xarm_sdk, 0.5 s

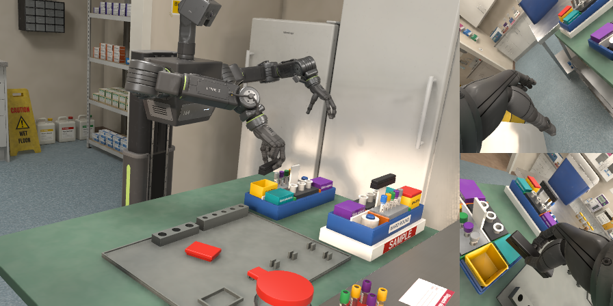R 573 -202 160, -1 0 -100, 99 17 -1, 14, tips 16 24 104, 20 52 105, 8 50 105, -9 36 47, -18 35 43. L 456 358 230, 0 0 -100, -100 0 0, 81, tips 13 10 103, 18 -89 104, 3 -90 105, -11 -90 102, -24 -88 86. Base. Camera 1218 -1386 552, -54 80 -27, 81 57 9
right.set_servo_cartesian([572.6, -201.7, 159.7, -179.7, -0.2, 99.8])
right.set_gripper_position(147)
right.move_thumb(16.3, 24.5, 104.3)
right.move_index(19.5, 51.7, 104.8)
right.move_middle(8.4, 50.3, 105.2)
right.move_ring(-8.8, 35.8, 46.8)
right.move_little(-18.4, 35.0, 42.8)
left.set_servo_cartesian([456.3, 358.3, 229.6, 179.9, 0.0, -90.0])
left.set_gripper_position(850)
left.move_thumb(12.6, 10.4, 103.3)
left.move_index(17.7, -89.1, 104.2)
left.move_middle(3.4, -89.6, 105.2)
left.move_ring(-10.5, -90.1, 102.1)
left.move_little(-23.7, -87.9, 85.7)
base.move(0.0, 0.0, 0.0)

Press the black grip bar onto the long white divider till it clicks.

right.set_servo_cartesian([580.2, -68.9, 166.3, -181.3, 0.0, 82.2])
right.set_gripper_position(3)
right.move_thumb(16.3, 54.5, 91.3)
right.move_index(17.9, 38.3, 99.6)
right.move_middle(4.6, 35.4, 97.5)
right.move_ring(-8.9, 36.0, 46.5)
right.move_little(-17.9, 34.2, 43.5)
left.set_servo_cartesian([456.3, 359.4, 229.2, 179.9, -0.1, -90.0])
base.move(-0.1, -0.1, 0.0)
